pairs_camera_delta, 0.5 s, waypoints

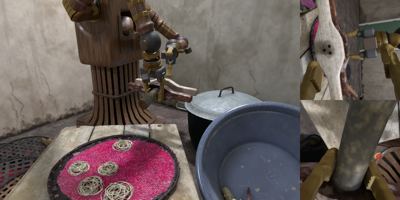R 18 -15 841, 8 86 50, -85 -21 48, 35. L 82 -154 940, -16 58 -80, -2 -81 -58, 88. Camera 435, -4 -94 -34

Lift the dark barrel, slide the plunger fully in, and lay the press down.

R: position x=-28 y=+71 z=+40 rotation rx=-5.9 ry=+28.9 rz=+14.9 grip=-34 | L: position x=+1 y=+0 z=+0 rotation rx=+0.0 ry=+0.1 rz=+0.0
